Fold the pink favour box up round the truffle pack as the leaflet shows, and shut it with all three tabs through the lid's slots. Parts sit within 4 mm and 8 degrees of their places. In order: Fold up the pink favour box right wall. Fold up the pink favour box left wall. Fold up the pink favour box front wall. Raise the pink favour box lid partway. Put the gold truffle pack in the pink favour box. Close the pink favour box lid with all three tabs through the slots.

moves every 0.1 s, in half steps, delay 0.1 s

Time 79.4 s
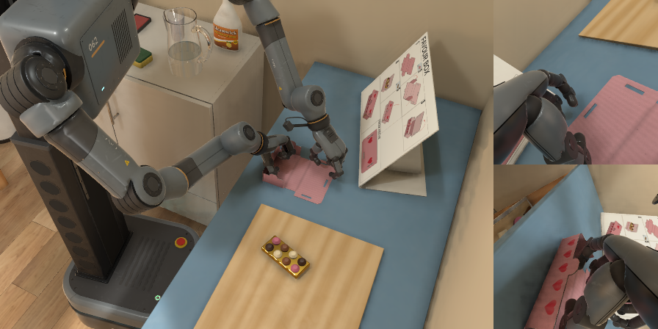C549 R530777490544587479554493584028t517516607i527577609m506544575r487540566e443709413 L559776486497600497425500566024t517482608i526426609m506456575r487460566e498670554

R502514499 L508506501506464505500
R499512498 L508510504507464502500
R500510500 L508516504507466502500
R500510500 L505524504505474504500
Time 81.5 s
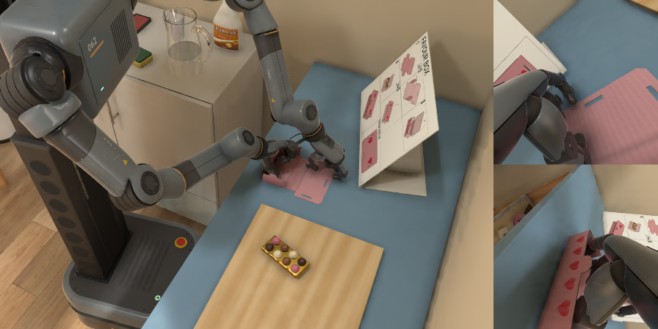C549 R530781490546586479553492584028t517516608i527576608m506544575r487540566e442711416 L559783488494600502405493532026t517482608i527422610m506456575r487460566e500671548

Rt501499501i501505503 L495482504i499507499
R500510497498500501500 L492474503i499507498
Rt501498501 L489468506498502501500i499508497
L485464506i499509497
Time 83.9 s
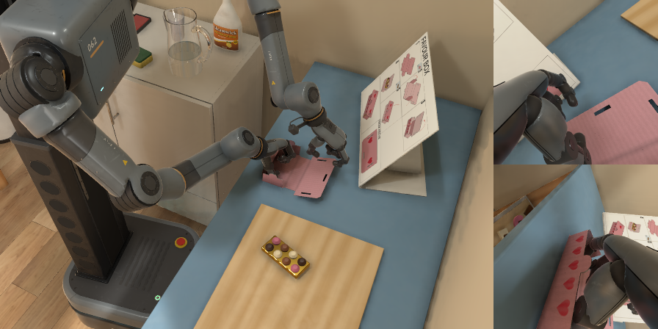C549 R530781490546587480553492584029t517515608i527577609m506544575r487540566e442711416 L558769488493600502406493532024t517482608i526426609m506456575r487460566e501659552

Rt500499500 L504504502
Rt501500500
L503504500
Ri500503502
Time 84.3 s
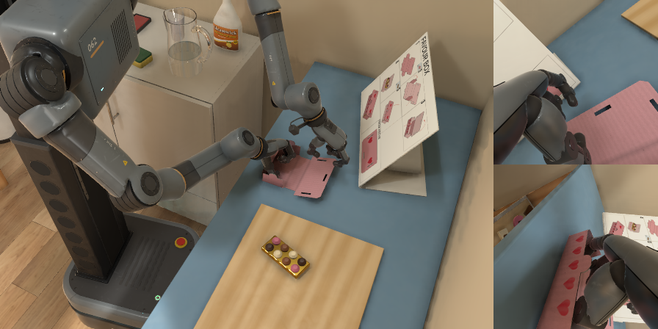C549 R530781490546587480553492584029t517515608i527578609m506544575r487540566e442711416 L559769489493600502406493532024t517482608i526426609m506456575r487460566e501660552

hold
Lt500502500i500498500
L505500504501510502500t500508505i500492505
L509500508501520502500t500512512i501487513
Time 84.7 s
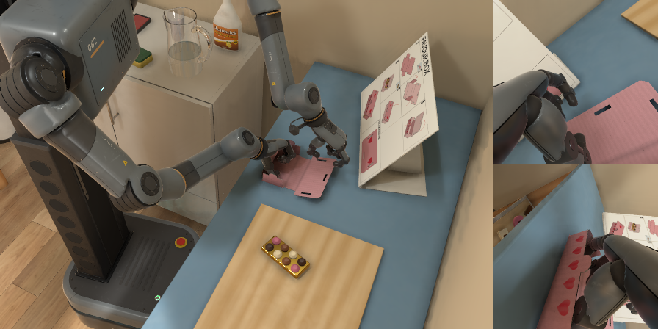C549 R530781490546587480553492584029t517515608i527578609m506544575r487540566e442711416 L559769489493600502406493533026t517483608i527425609m506456575r487460566e501660552

L511500512500522500500t500516515i501484515
L510500510500524500500t500518510i501487509
L508502511501524502500i501490503
L511500512501524502500
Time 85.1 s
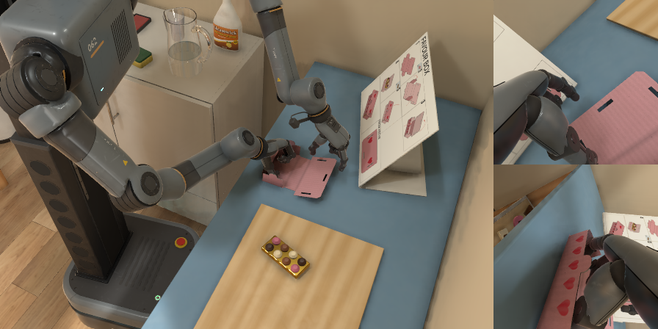C549 R530781490546587480553492584029t517515608i527577609m506544575r487540566e442711416 L560769491493600504413492549056t516503623i528405625m506456575r487460566e501658553

L510500510501524502500
L510502510501522502500
Ri500503503 L510502510500522503500
L508504511500524503500
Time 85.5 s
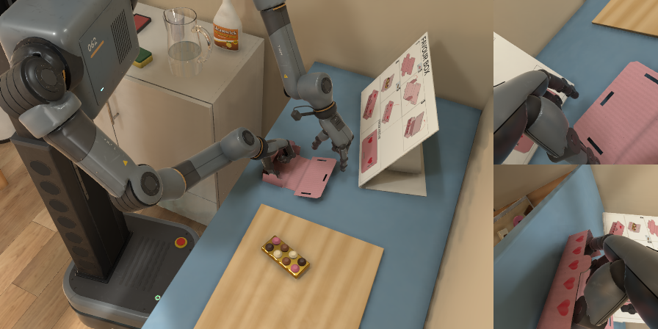C549 R530781490546587480553492584029t517515608i527577609m506544575r487540566e442711416 L562769494493600506425490566061t517506623i528401625m506456575r487460566e502656550

L508510511501522502500
L504518509501518502500
Ri500503502 L502524506500510500500
L498528504
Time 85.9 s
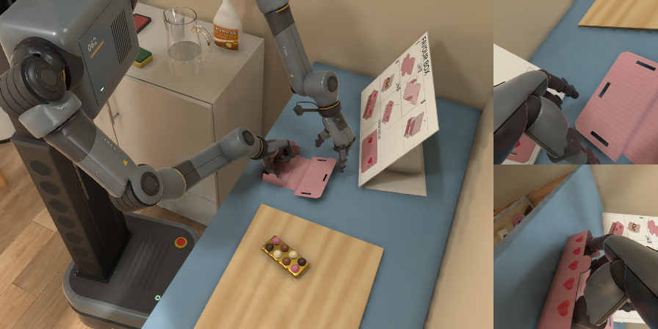C549 R530781491546587480553491584028t517515608i527577609m506544575r487540566e442711416 L563772496493599508435489575061t517507623i528401625m506456575r487460566e503658547

L498528504
L497526502
L491520504
L483512508
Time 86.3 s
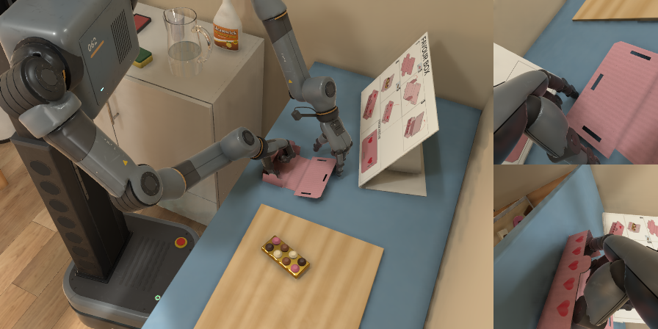C549 R530781491546587480553492584028t517515608i527577609m506544575r487540566e442711416 L562777496493599508435490575061t517507623i528401625m506456575r487460566e502663548

hold
L497502502
L501502502
hold
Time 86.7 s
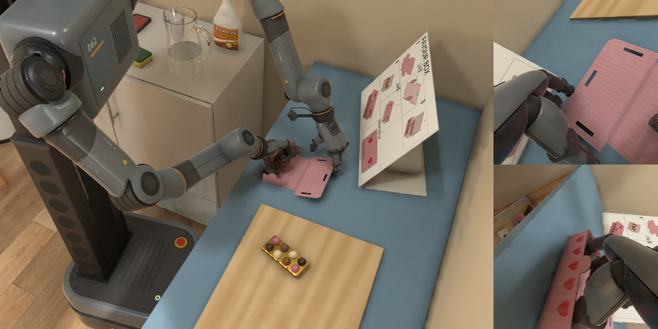C549 R530781491546587480553492584028t517516608i527577609m506544575r487540566e442711416 L560778497493599508435490575061t517507623i528401625m506456575r487460566e501663551

L500498500
L492482503
L486462508
L480456510
L477462510
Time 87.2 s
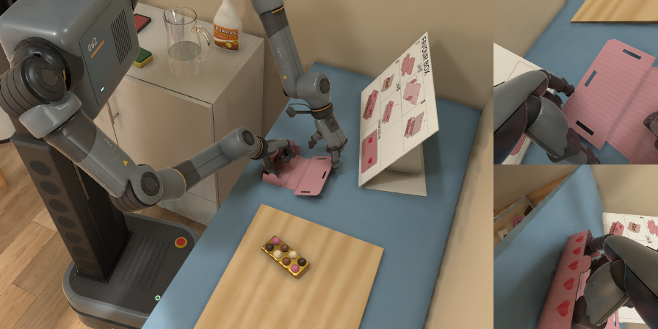C549 R530781491546587480553492584028t517516608i527577609m506544575r487540566e442711416 L558772498493599508435490575062t517507623i528401625m506456575r487460566e501656556

Ri500504501 L476464511
Rt499500500 L472464513
L463464518
L456466521
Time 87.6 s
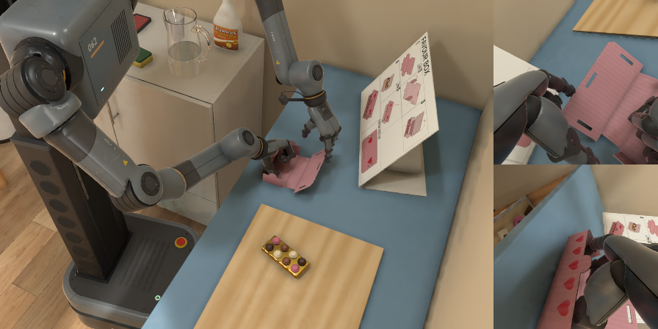C549 R530781490546587480553492584028t517516608i527577609m506544575r487540566e442711416 L552764500493599508434490575062t517507623i528401625m506456575r487460566e499650562

Ri500503502 L453472523i500501500
L454478522
Rt501500500 L460484520
Ri500503503 L463488518501502502500e484482522
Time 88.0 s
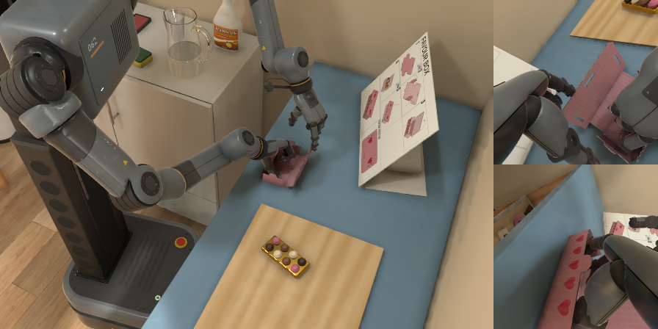C549 R530781490546587480553492584028t517516608i527578608m506544575r487540566e442711416 L541757506493600507434490575061t517507623i528401625m506456575r487460566e492644574

L465494517i500501501e486486518
Ri500502503 L466496515
L463496518
L460494520
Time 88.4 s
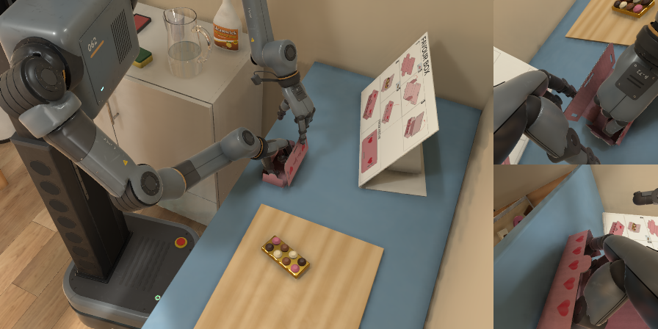C549 R530781491546587480553492584028t517516608i527577609m506544575r487540566e442711416 L533755509493599508435490575062t517507623i528401625m506456575r487460566e488641579

L472496513
L497500502
L530506487i500502500
Ri500503502 L558512474
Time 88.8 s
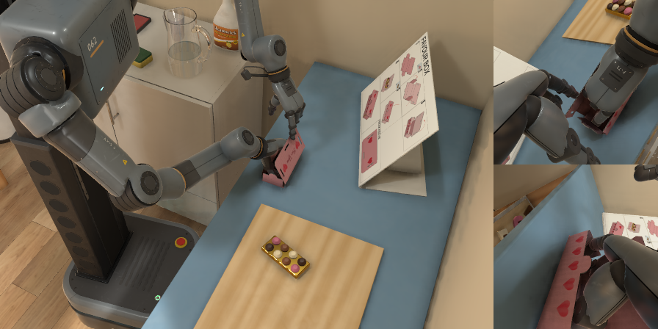C549 R530781491546586480553492584028t517516608i527577609m506544575r487540566e442711416 L529754511493599508435489575062t517507623i528401625m506456575r487460566e488641580

L565512470
Ri500504502 L558512474
L553510477i500499499
L551510478
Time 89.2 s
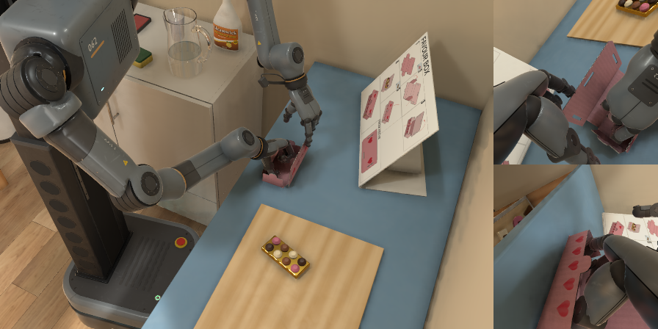C549 R530781491546587480553491584028t517516608i527577609m506544575r487540566e442711416 L542757505492599508435489575061t517507623i528402625m506456575r487460566e495643569

L556498475i500499500
L559484472
L541484481
L516494495
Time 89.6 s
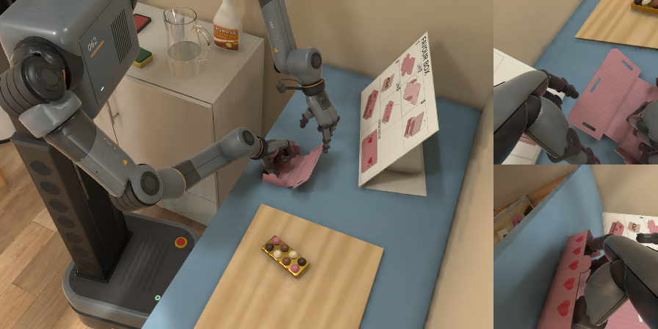C549 R530781491546587480553492584028t517516608i527577609m506544575r487540566e442711416 L552756500493599508435489575062t517507623i528401625m506456575r487460566e499641560

L504500502
hold
L502502503498500501500
L504502532494500502500
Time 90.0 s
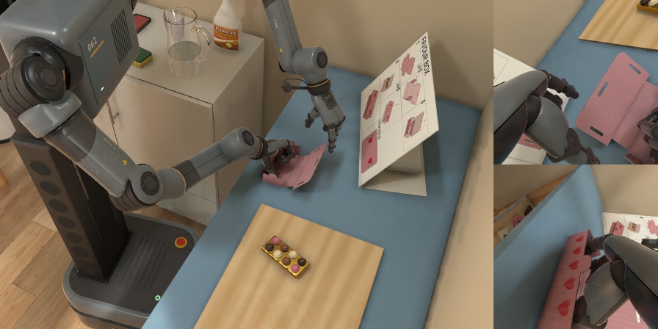C549 R530781491546587480553492584028t517516608i527577609m506544575r487540566e442711416 L554755500493599508435489575061t517507623i528401625m506456575r487460566e500640558

L508502567491500504500
L504504585486500505500
L496510584485500506500
Ri500503502 L472526569483500508500
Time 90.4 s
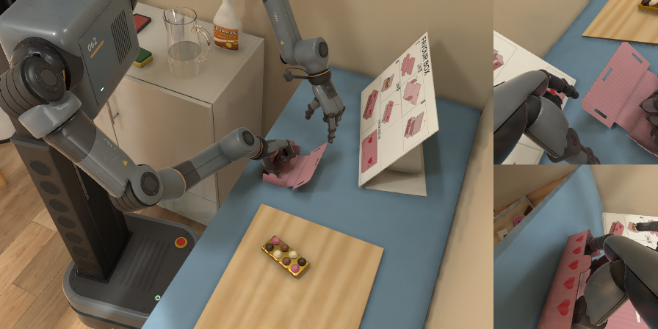C549 R530781491546587480553492584028t517516607i527577609m506544575r487540566e442711416 L555755514490599500435493576061t517507623i528401625m506456575r487460566e495642569

L452538552482500509500
L441544542483500508500
L441546535485500506500
L448544524488500507500
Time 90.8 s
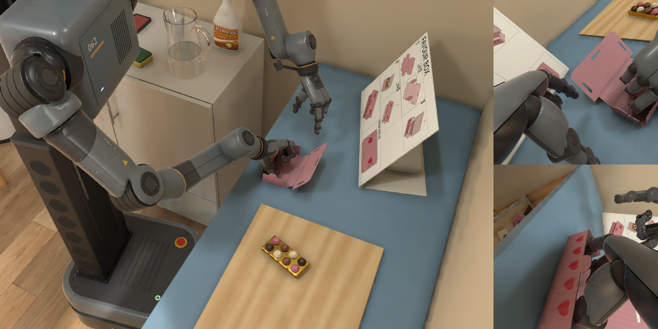C549 R530781491546587480553491584028t517516607i527577609m506544575r487540566e442711416 L543763524484598487436499577061t517507623i528401625m506456575r487460566e487651581

L454544515491500504500
L462542509492500503500
L468540507495500504500
Ri500503502 L480526503497500502500
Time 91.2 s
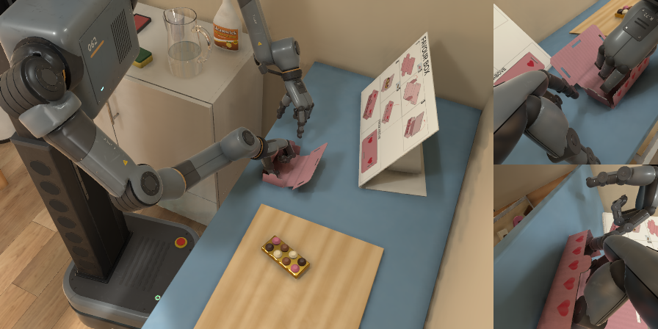C549 R530781490546587480553491584028t517516607i527577609m506544575r487540566e442711416 L534771527481596481436502577061t517507623i528401625m506456575r487460566e484657585

hold
hold
hold
hold
hold
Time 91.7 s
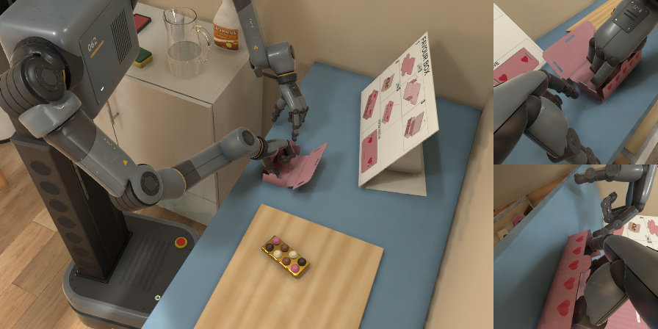C549 R530781491546587480553492584028t517516607i527577609m506544575r487540566e442711416 L531774528480596480436503577061t517507623i528401625m506456575r487460566e483659586

hold
L502500499
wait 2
L494504492
L489506483
L490504480
L492502483
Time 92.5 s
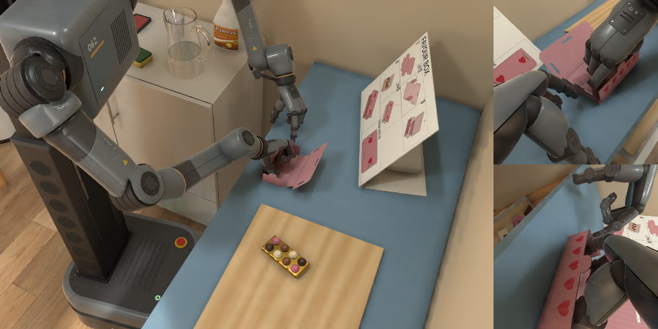C549 R530781491546587480553492584028t517516607i527577609m506544575r487540566e442711416 L530775526480596480436503577061t517507623i528401625m506456575r487460566e482660586

L497502490
L499502496
L502500503
L507498512
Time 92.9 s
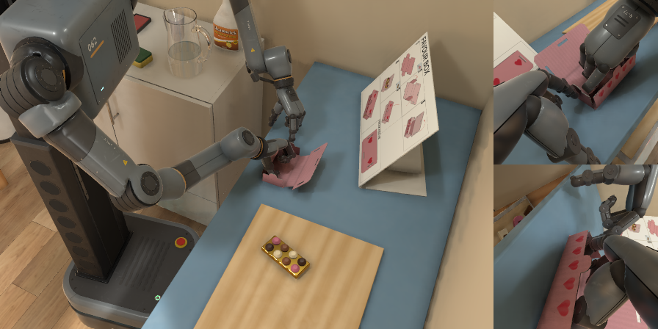C549 R530781491546587480553492584028t517516607i527577609m506544575r487540566e442711416 L529775523480596480436503577061t517507623i528401625m506456575r487460566e482660586

Rt499499501 L513494518
L517490519
L512492513
Rt500499500
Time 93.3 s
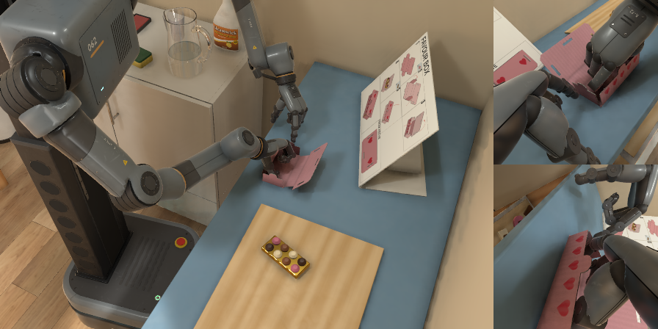C549 R530781491546587480553492584028t517516608i527577609m506544575r487540566e442711416 L531773527480596480436503577061t517507623i528401625m506456575r487460566e482658586

hold
hold
R498496497498500504500t501500500
R496478498
R498466501501500504500i500500501
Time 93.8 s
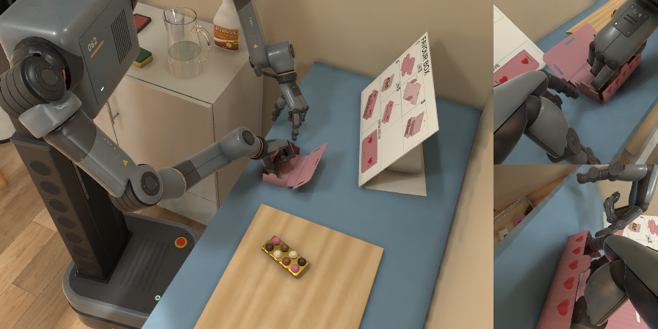C549 R530780490544587480553493584030t517515608i527580611m506544575r487540566e443710414 L531773527480596480436503577061t517507623i528401625m506456575r487460566e482658586

R497460502502500506500i500498499
R492450503503500510500i500497498e525470473
R489442498505500514500e526464465 L502496499500502500500
R477442477511502514500e508470444 L516488498500508497500
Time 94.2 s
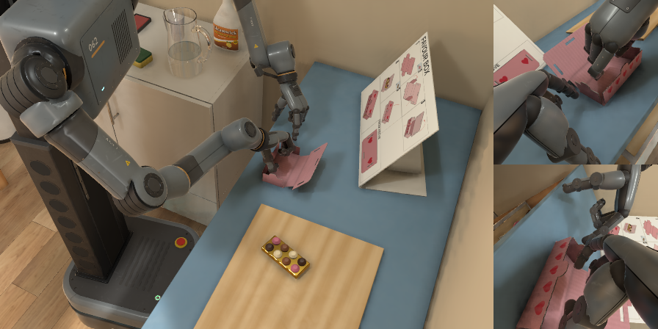C549 R529771491541589481553493584029t517515608i527578610m506544575r487540566e446706410 L531773527480596480436503577061t517507623i528401625m506456575r487460566e482658586

R470446450514506512500 L530478497501514492500
R478456424517508512500 L534470495503518490500
R489468406520510513500 L532468493503518490500
R499478396522512513500 L535470493503518490500
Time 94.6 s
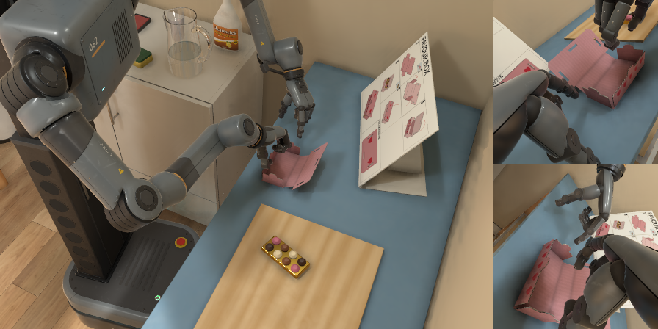C549 R523759482532594489557490582029t517515608i527577609m506544575r487540566e444700395 L537769527483597483444505582061t517507623i528401625m506456575r487460566e486655583

R505488391522512513500 L535472496504518492500
R508496391521512511500 L535472496501518492500
R506500392518512511500 L536472498501516492500
R505504394517510512500e487432447 L535472496503516490500e509496488
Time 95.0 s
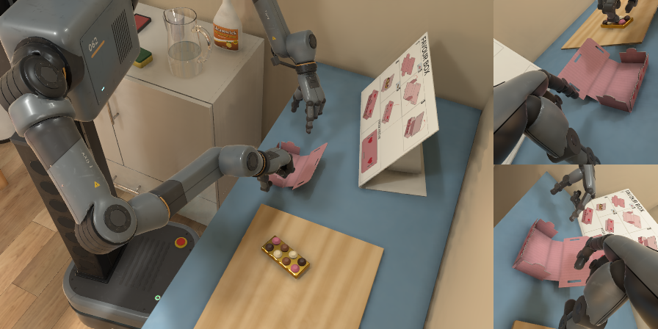C549 R523756459523597503565482574029t517515608i527577609m506544575r487540566e435692379 L545762526487598486456507590061t517507623i528401625m506456575r487460566e489651579

R507508400514508515500e503422458 L534470495503518490500e506500491
R511510412511508517500e519420473 L530476500502516493500
R510512427507508520500e539416488 L529478498502514493500
R512512433505506519500e551414501 L526480498502512493500e506502491
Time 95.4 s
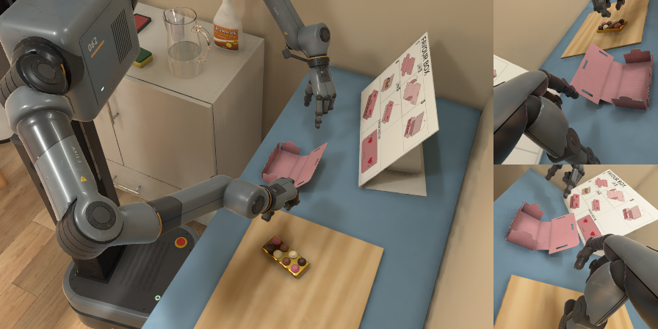C549 R524758436512598514572482567029t517515608i527577609m506544575r487540566e437672369 L553755525493599490470507595061t517507623i528401625m506456575r487460566e492650575

R512510446501506517500e546436511 L522482499501510494500e502506496
R510510457501504517500e523480510 L517486499501508494500e504504495
R507510462502502519500 L516484498501508494500e507500492
R507514457503504523500 L520480497501512494500
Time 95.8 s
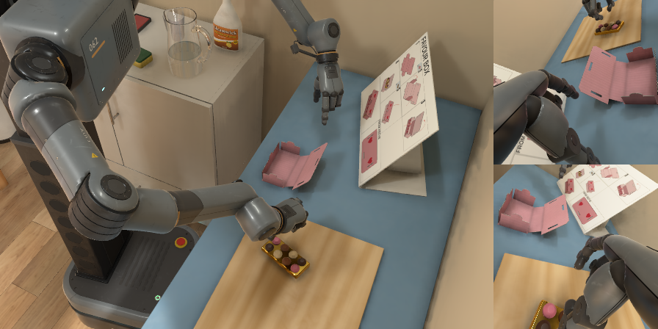C549 R527760425501599515576489564029t517515608i527577609m506544575r487540566e443664371 L557752525496600491477507597061t517507623i528401625m506456575r487460566e492651575

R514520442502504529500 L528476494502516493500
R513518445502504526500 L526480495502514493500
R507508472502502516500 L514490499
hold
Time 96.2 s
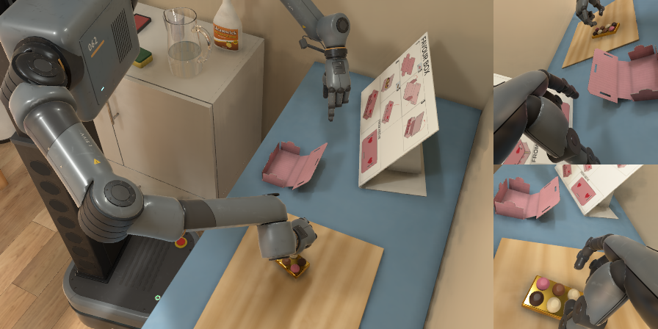C549 R529764413482597518579503562029t517515608i527577609m506544575r487540566e445671374 L563748524501600493487507599061t517507623i528401625m506456575r487460566e494651571

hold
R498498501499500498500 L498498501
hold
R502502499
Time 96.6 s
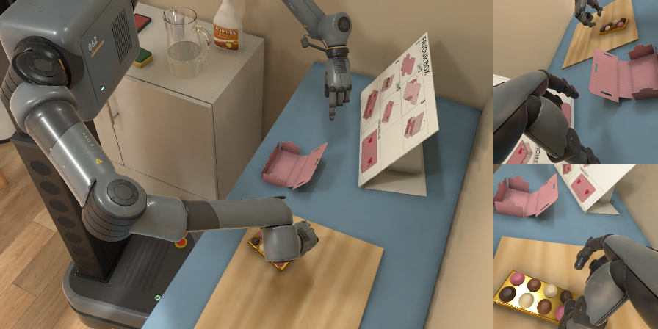C549 R528763414481597518579504562029t517515608i527577609m506544575r487540566e445671374 L563747524501600493487507599061t517507623i528401625m506456575r487460566e494651571

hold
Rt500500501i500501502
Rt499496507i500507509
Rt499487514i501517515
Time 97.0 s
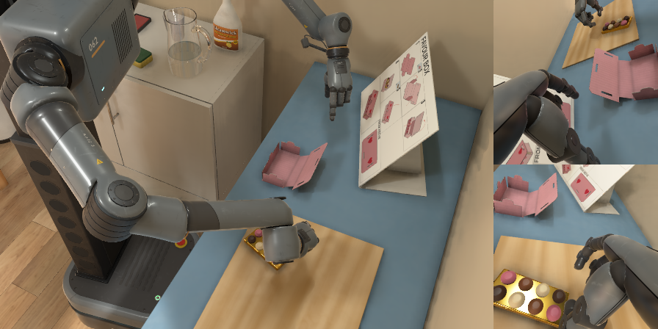C549 R529764413481597518579504562029t517515609i527578610m506544575r487540566e445671374 L563747524500600493487507599061t517507623i528401625m506456575r487460566e494651571

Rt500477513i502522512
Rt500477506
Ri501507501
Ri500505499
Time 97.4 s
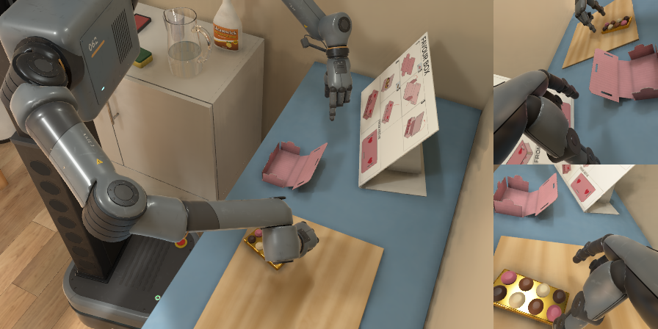C549 R529764413481597518579504562062t517494623i529601625m506544575r487540566e445671374 L563747524501600493487507599061t517507623i528401625m506456575r487460566e494651571

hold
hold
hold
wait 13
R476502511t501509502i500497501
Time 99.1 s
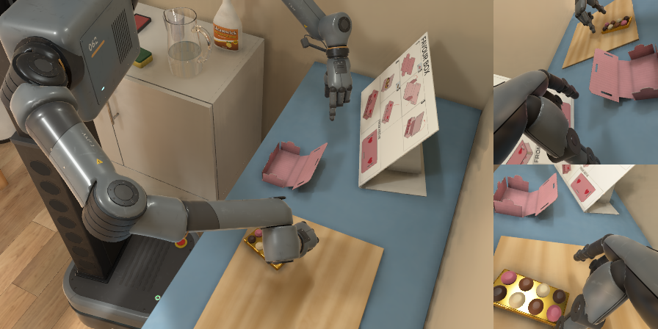C549 R529764413481597518579504562070t516488622i529604624m506544575r487540566e445671374 L563747524501600493487507599061t517507623i528401625m506456575r487460566e494651571

R453504523500502500500t500512502i499492501
R444504525500504500500i499489500e475472474
R448502524t500506500i499490499e483472481
R469502516t500504500e490484490
